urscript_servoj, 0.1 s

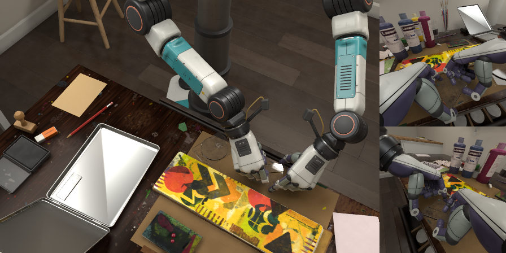R joints 7 5 -31 74 -1 -32 56, 480 18 7, 10 48 -87, 98 -19 0, 4, tips 18 28 105, 19 61 104, 7 34 83, -8 30 75, -17 31 66. L joints 36 14 -50 40 93 -47 -42, 508 41 13, -33 -37 -87, -77 64 2, 46, tips 16 0 122, 15 -88 122, 6 -34 83, -8 -30 74, -17 -31 66. Torso joints 564. Camera 910 -291 896, -57 13 -81, 23 97 0
servoj([0.1275, 0.0841, -0.5407, 1.2909, -0.0224, -0.5571, 0.9721]) # right
rq_move(243) # right
set_thumb([0.018, 0.028, 0.105]) # right
set_index([0.019, 0.061, 0.104]) # right
set_middle([0.007, 0.034, 0.083]) # right
set_ring([-0.008, 0.030, 0.075]) # right
set_little([-0.017, 0.031, 0.066]) # right
servoj([0.6325, 0.2510, -0.8679, 0.7045, 1.6195, -0.8186, -0.7388]) # left
rq_move(129) # left
set_thumb([0.016, 0.000, 0.122]) # left
set_index([0.015, -0.088, 0.122]) # left
set_middle([0.006, -0.034, 0.083]) # left
set_ring([-0.008, -0.030, 0.074]) # left
set_little([-0.017, -0.031, 0.066]) # left
set_torso([0.564])

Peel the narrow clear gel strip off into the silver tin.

servoj([0.1311, 0.0689, -0.5363, 1.3036, -0.0643, -0.6106, 0.9702]) # right
rq_move(255) # right
set_thumb([0.019, 0.036, 0.101]) # right
set_index([0.020, 0.055, 0.101]) # right
set_middle([0.007, 0.033, 0.080]) # right
set_ring([-0.008, 0.030, 0.072]) # right
set_little([-0.016, 0.030, 0.062]) # right
servoj([0.6365, 0.2452, -0.8695, 0.6942, 1.6189, -0.8209, -0.7402]) # left
rq_move(172) # left
set_thumb([0.016, -0.016, 0.122]) # left
set_index([0.016, -0.076, 0.123]) # left
set_middle([0.006, -0.033, 0.079]) # left
set_ring([-0.008, -0.029, 0.071]) # left
set_little([-0.015, -0.031, 0.063]) # left
